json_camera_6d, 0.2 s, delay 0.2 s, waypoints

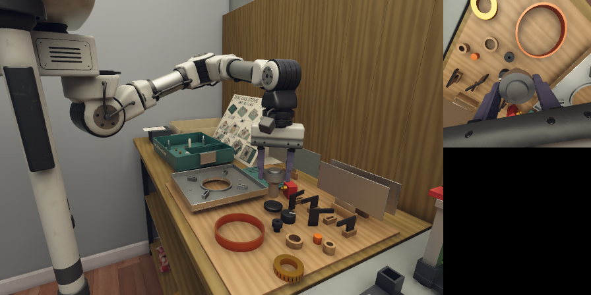R 124 64 565, 0 96 27, -97 -7 23, 51. Base. Camera 1217, 1 -96 -29
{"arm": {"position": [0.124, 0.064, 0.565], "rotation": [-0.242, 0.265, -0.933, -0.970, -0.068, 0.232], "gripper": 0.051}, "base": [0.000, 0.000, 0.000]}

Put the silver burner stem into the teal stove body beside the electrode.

{"arm": {"position": [0.047, 0.007, 0.710], "rotation": [-0.251, 0.274, -0.928, -0.968, -0.082, 0.238], "gripper": 0.041}, "base": [0.000, 0.000, 0.000]}
